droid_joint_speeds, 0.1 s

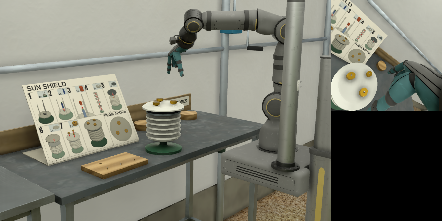R joints -15 -9 26 99 -29 71 65, 385 197 1142, 0 0 -100, 95 -31 0, 60, tips 13 -11 103, 13 88 104, 5 36 62. Torso joints 516. Base. Camera -687 1350 1355, 68 -70 -22, -72 -70 0

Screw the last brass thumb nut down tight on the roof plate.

done
